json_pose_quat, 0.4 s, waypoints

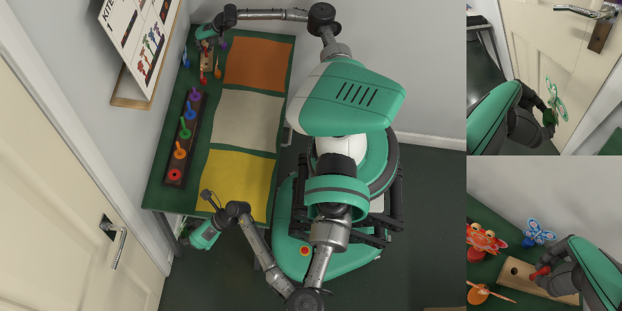R 585 -472 829, -1 0 -100, 100 -6 -1, 4, tips 15 38 124, 24 56 126, 7 56 125, -10 42 59, -22 41 54. L 516 304 883, 58 -22 -78, -37 -93 -1, 11, tips 15 -29 124, 15 -64 125, 6 -45 62, -10 -43 56, -22 -42 51. Base. Camera 278 706 2293, 8 -44 -89, -99 -14 -2
{"right": {"position": [0.585, -0.472, 0.829], "rotation": [0.002, -0.727, -0.686, 0.004], "gripper": 0.004, "thumb": [0.015, 0.038, 0.124], "index": [0.024, 0.056, 0.126], "middle": [0.007, 0.056, 0.125], "ring": [-0.010, 0.042, 0.059], "little": [-0.022, 0.041, 0.054]}, "left": {"position": [0.516, 0.304, 0.883], "rotation": [0.057, 0.928, -0.178, 0.323], "gripper": 0.011, "thumb": [0.015, -0.029, 0.124], "index": [0.015, -0.064, 0.125], "middle": [0.006, -0.045, 0.062], "ring": [-0.010, -0.043, 0.056], "little": [-0.022, -0.042, 0.051]}, "base": [0.000, 0.000, 0.000]}

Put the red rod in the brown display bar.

{"right": {"position": [0.585, -0.472, 0.847], "rotation": [0.002, -0.726, -0.687, 0.004], "gripper": 0.000, "thumb": [0.016, 0.045, 0.122], "index": [0.023, 0.053, 0.125], "middle": [0.006, 0.052, 0.124], "little": [-0.021, 0.041, 0.053]}, "left": {"gripper": 0.000, "thumb": [0.016, -0.042, 0.121], "index": [0.017, -0.052, 0.122], "ring": [-0.010, -0.043, 0.055], "little": [-0.022, -0.042, 0.050]}}
